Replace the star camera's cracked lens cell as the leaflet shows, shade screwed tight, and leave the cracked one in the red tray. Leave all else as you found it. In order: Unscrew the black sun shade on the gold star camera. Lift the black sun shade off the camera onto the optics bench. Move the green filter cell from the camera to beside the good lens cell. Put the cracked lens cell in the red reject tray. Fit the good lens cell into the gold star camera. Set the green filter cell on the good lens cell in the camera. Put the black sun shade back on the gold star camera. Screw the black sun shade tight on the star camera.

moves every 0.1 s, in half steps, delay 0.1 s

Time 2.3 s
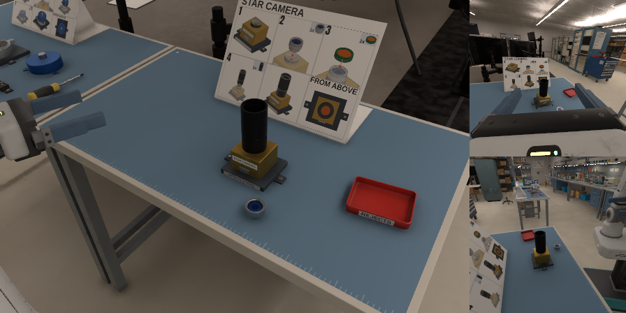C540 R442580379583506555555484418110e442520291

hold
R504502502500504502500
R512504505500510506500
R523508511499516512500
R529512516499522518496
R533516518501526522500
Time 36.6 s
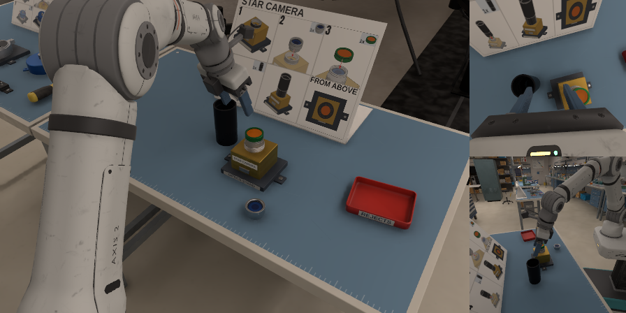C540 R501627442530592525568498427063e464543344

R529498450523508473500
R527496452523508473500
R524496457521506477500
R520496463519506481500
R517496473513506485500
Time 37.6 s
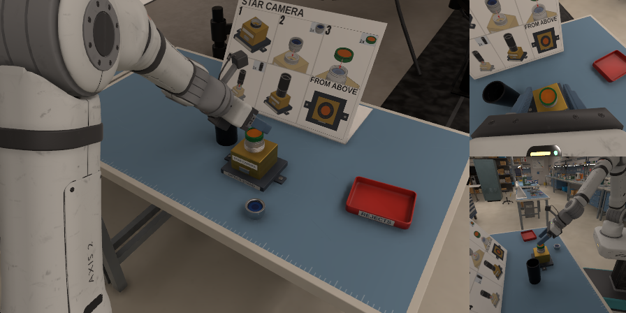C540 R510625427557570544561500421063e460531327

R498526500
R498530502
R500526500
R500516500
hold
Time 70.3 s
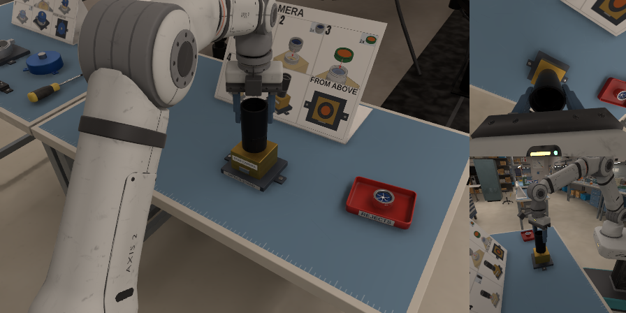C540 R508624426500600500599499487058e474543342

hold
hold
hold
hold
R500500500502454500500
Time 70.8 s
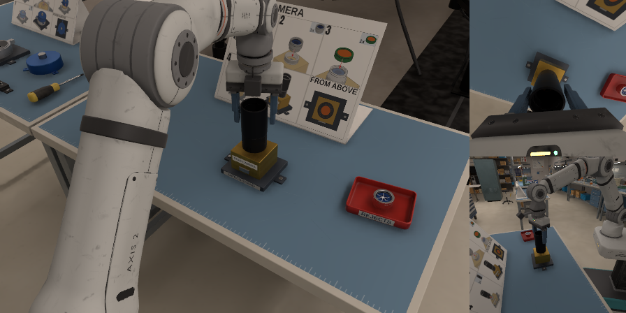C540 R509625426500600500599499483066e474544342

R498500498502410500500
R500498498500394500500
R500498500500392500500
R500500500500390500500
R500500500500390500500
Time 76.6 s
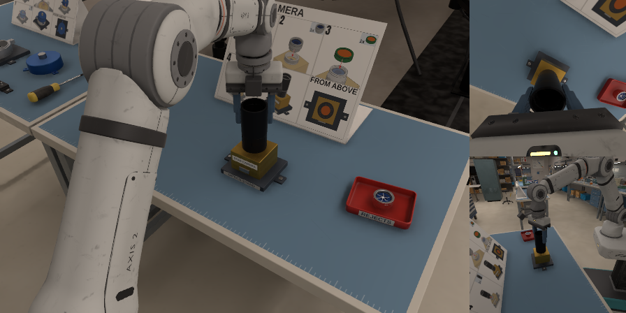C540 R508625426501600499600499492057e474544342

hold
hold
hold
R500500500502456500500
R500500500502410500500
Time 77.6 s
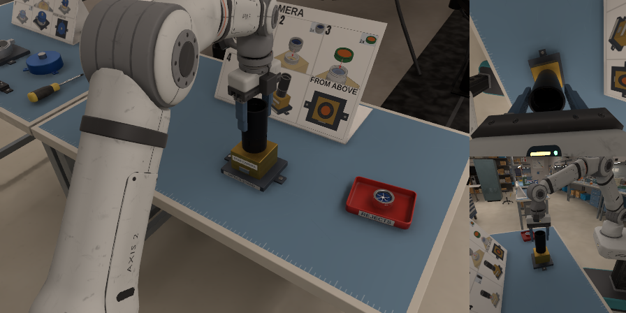C540 R509625426500600500563500577067e474543342

R500500500500392500500
R500500500502392500500
R500500498502390500500
R500500500500390498500
R500500500500392498500
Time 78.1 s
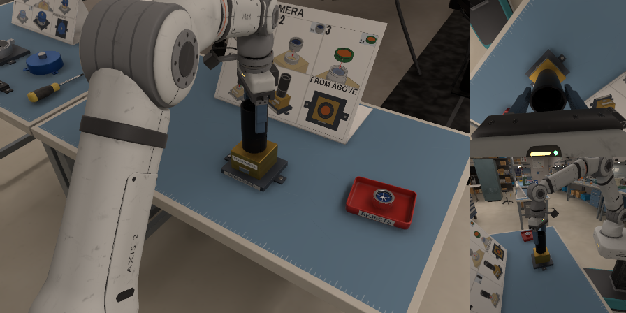C540 R509625426500600500476500597067e474543342

R498500500500392500500
R500498500500392500500
R500498500500390500500
R500500500502390500500
R500500500502392500500
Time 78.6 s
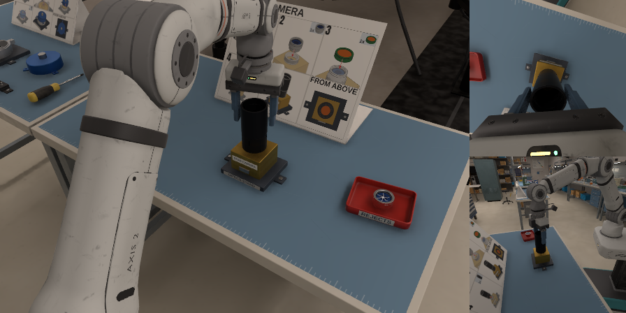C540 R508625426500600500405500530067e474544342

R500500498500392500500
R500500500500392500500
R500500500502392500500
R500498500502390500500
R500498498500398498500
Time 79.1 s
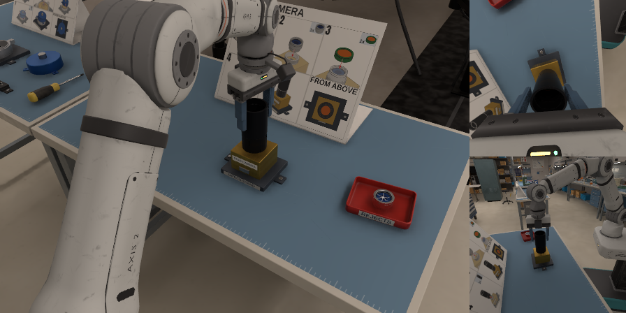C540 R509625426499600500425500434067e474544342

R500500500500438498500
R500500500500478500500
hold
R500500500500500500479
hold
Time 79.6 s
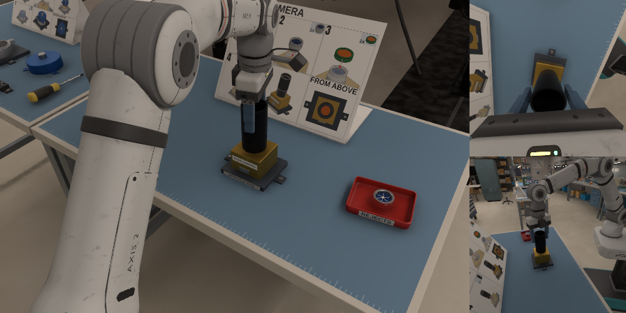C540 R509625426500600500465500406067e474544342

hold
hold
hold
hold
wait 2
R500500502500544500500
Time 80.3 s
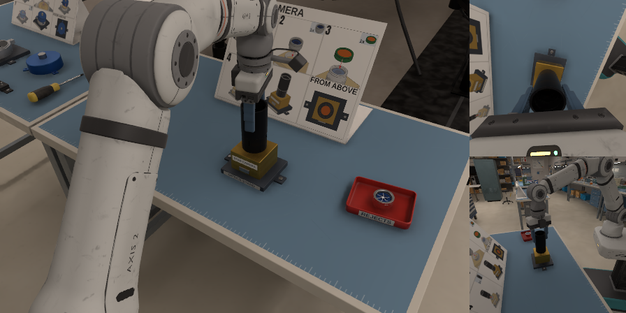C540 R508625426500600500465500406058e474544342

R500500502500588500500
R500500502500604500500
R500500502500606500500
R500500502500606500500
R500500502498606500500
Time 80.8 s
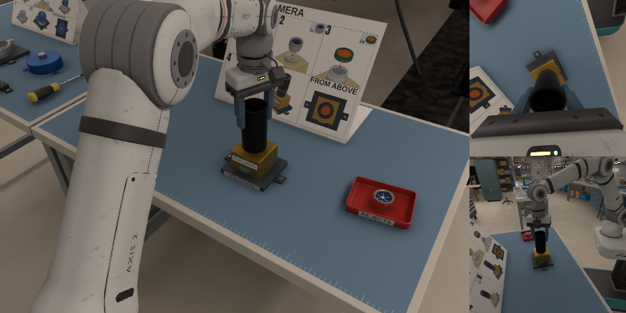C540 R508625425500600500408500461058e474543342

R500500502498606502500
R502500502498606502500
R502500502498606502500
R502500502498608502500
R502500502498608502500
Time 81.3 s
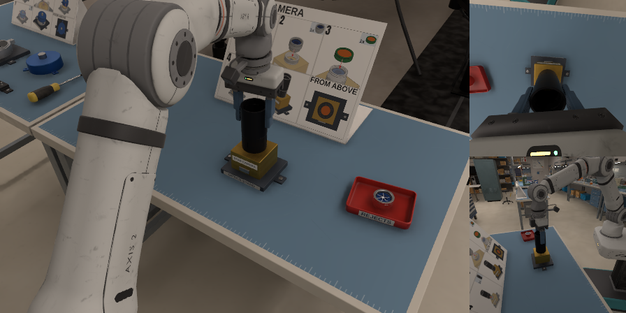C540 R508625426501600500416500555058e474543342

R502500502500606502500
R502500502500606502500
R502500502500606502500
R502500502500606502500
R502500500500606502500
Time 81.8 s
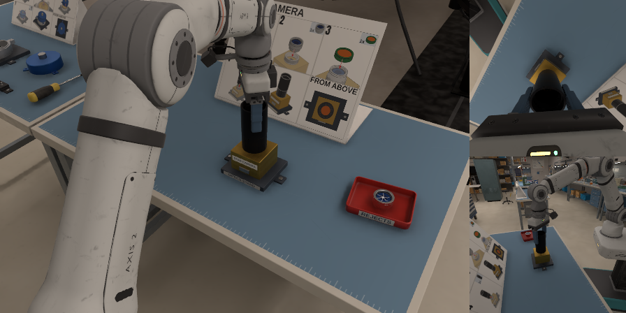C540 R508625426501600500500500600058e473543342

R502500500500606502500
R502500500500606502500
R502500500500606502500
R502500500500606502500
R502500500500606502500
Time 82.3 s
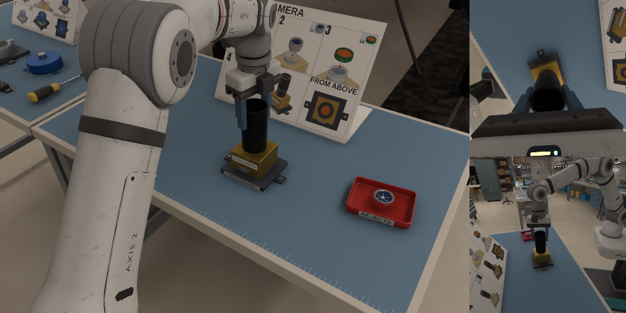C540 R508625426501600500583499555058e473543342

R502500500500604502500
R502500500500582502500
R502500500502556502510
R502500500502530502508
R502500500500512502500
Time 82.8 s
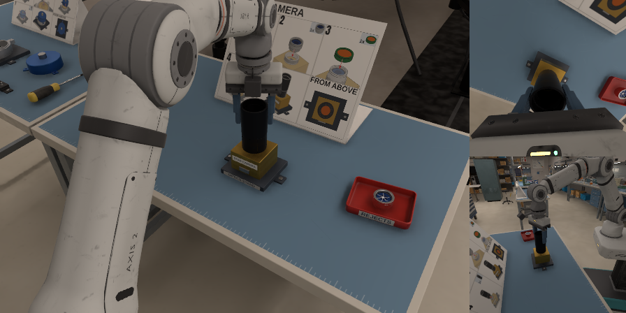C540 R508625426501600500599499488058e474544342

hold
hold
R498498498
hold
hold
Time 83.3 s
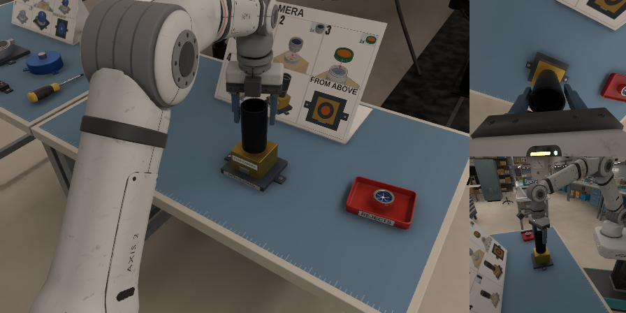C540 R509625426500600500599500483066e474544342

hold
R500500500
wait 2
R500500500500454500500
R500500500502408500500
R500500500502392500500
R500498500500392500500
R500498500500390500500
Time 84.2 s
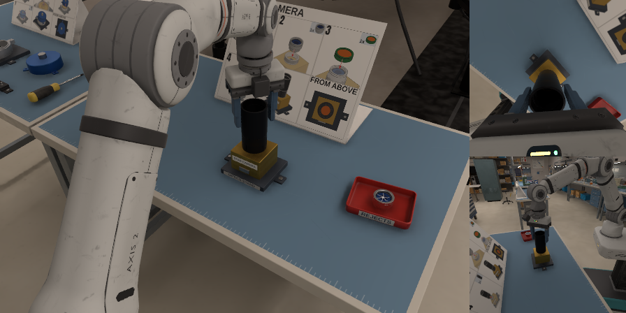C540 R508625426500600500593500536066e474543342

R500500500502390500500
R500500498502390500500
R500500498500392500500
R500500500500392500500
R500500500500390500500
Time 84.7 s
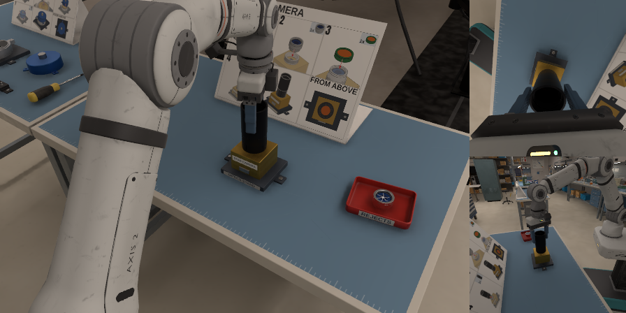C540 R508625426500600500517500599066e474543342

R500500500502390500500
R500500500502390500500
R500498500500392498500
R500498500500392498500
R498500500500390500500
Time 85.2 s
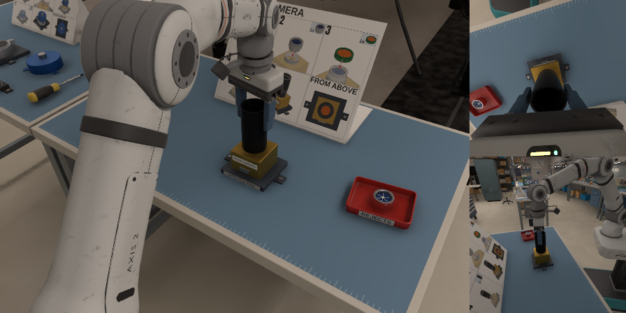C540 R509625426500600500424500565066e474544342

R500500500500390500500
R500500500502392500500
R500500500502392500500
R500498498500390500500
R500500500500390500500
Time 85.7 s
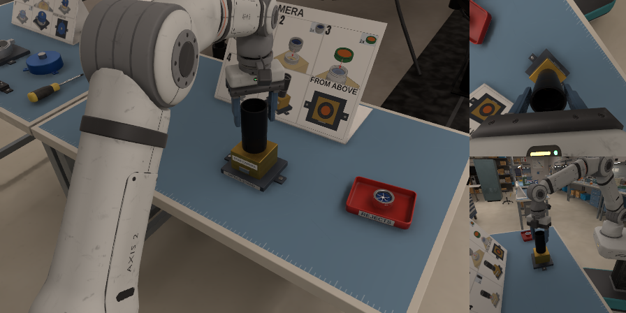C540 R508625426500600500402500478066e474544342

R500500500502390500500
R500500500502398500500
R500498498500438498500
R500500500500478498500
hold
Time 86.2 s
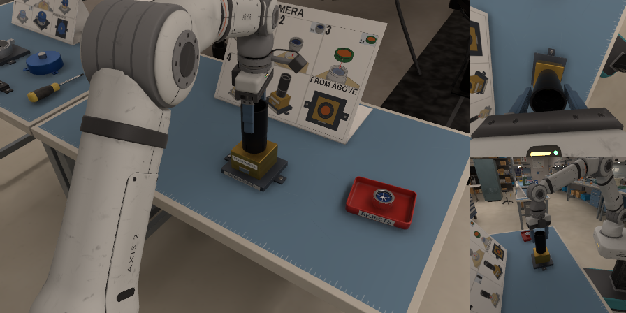C540 R509625426500600500465500406066e474544342

R500500500500500500480
hold
hold
hold
hold
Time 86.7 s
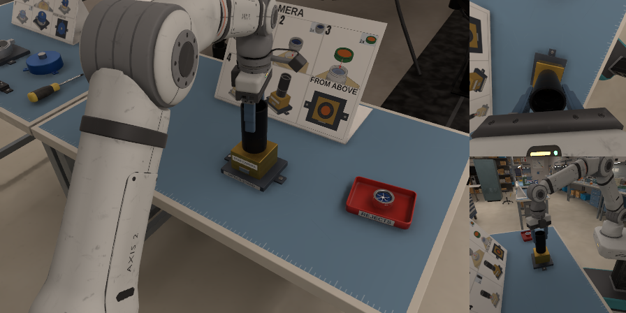C540 R508625426500600500467500406057e474544342

hold
R500498502500508500500
R500498502500544502500
R500498502500580502500
R500498502500598502500
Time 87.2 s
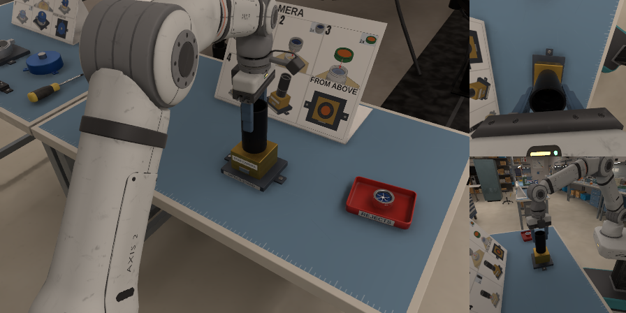C540 R508625426500600500447500415057e474544342

R500498502500602502500
R500498502500602502500
R500498502500604502500
R500498502500604502500
R502498502500602502500
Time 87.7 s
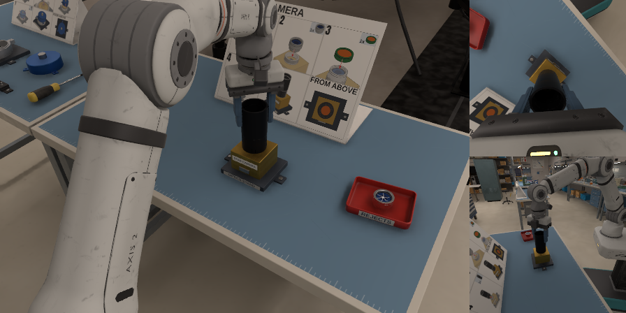C540 R508625425501600500401501484057e474543342

R502498502500602502500
R502498502500602502500
R502498502500602502500
R502498502500604502500
R502498502500604502500
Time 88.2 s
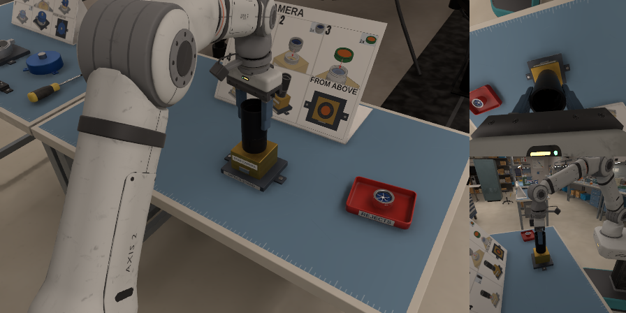C540 R508625426501600500437501578057e473543342

R502498502500602502500
R502498502500602502500
R502498500500604502500
R502498500500604502500
R502498500500602502500
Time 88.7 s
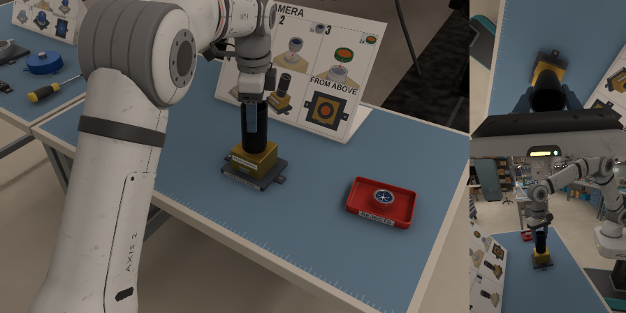C540 R508625426501600500518500598057e473543342

R502498500500602502500
R502498500500600502500
R502498500500588502500
R502498500502572502500
R502498500502554502500
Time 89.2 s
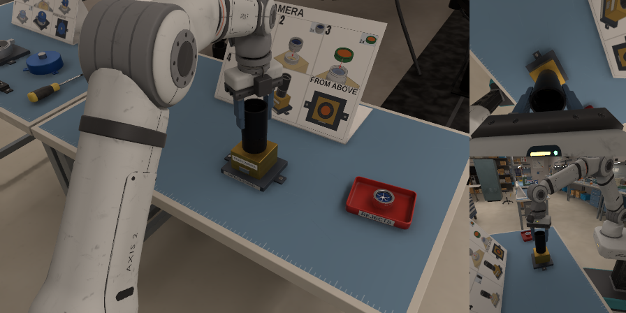C540 R508625426501600499591499541057e474544343

R502498500502540502500
R502498500502526502500
hold
hold
hold
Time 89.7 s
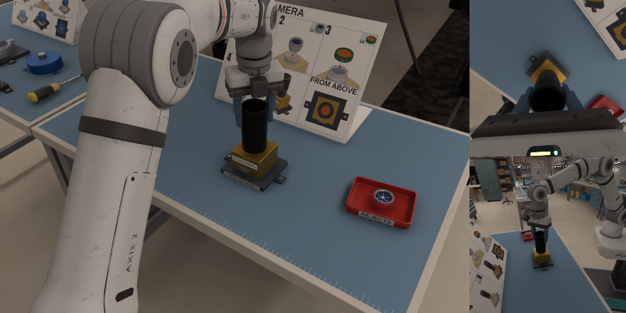C540 R508625426501600501598499521058e474543342

hold
R502498500498506500519
hold
hold
R498500498500504502500
hold
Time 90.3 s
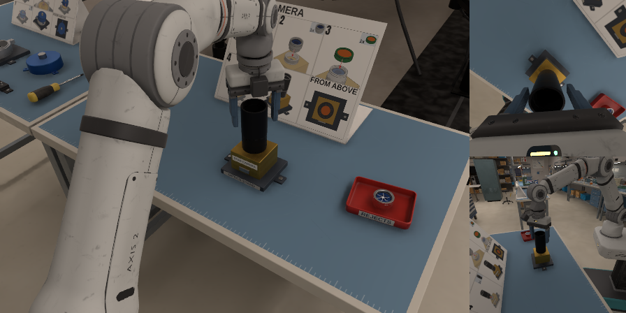C540 R509625426500600500598500519077e474544342

R500500500
R500494500500500500514
R500484500
R500462500500500500534
R500440500
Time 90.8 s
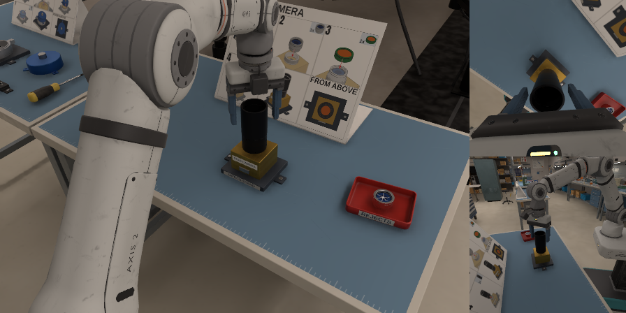C540 R508624426500600500598500518082e474543342

R498436498508500502500
R496450494520500503500
R491464488530500504500
R487472483534502506500
R487474477537502508500
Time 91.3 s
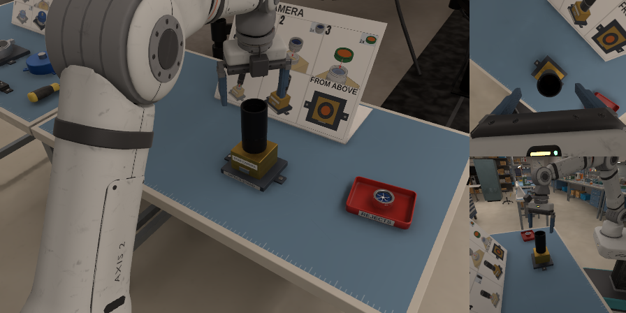C540 R507609424497599517598500518110e472536333

R487476475537500508500
R487476475536500506500
R485478475536500506500
R487478477534500506500
R489480479530502506500
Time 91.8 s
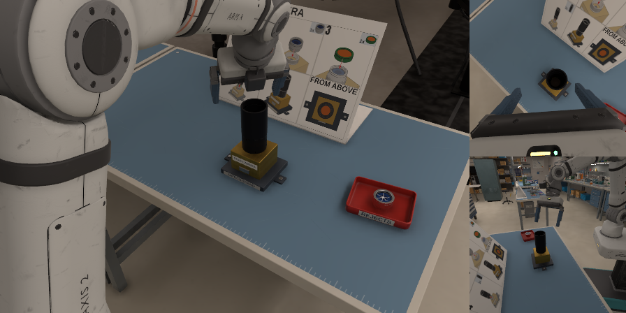C540 R503604418492588546598500518110e466526312

R491484484524502505500
R493488488516500503500
R498492492510500501500
R500496498504500502500
hold
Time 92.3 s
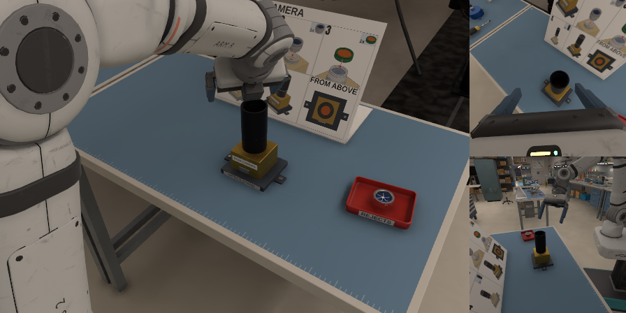C540 R501600414490577564599500517110e462523302

hold
hold
hold
hold
hold
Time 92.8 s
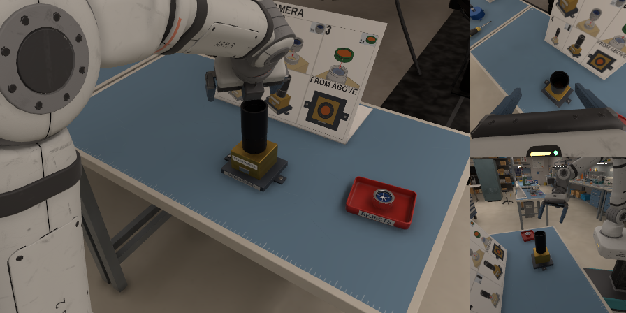C540 R501600414489577563599500517110e462523303

hold
hold
hold
hold
hold
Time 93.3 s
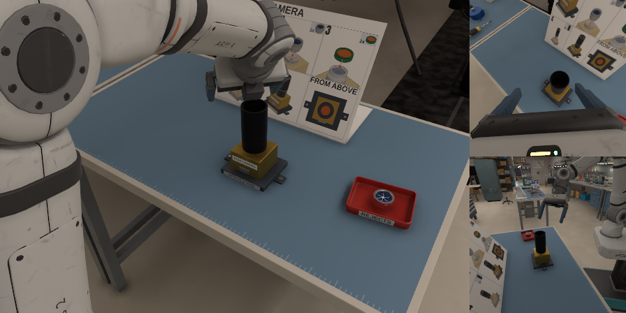C540 R501600414489577563599500517110e462523303

done
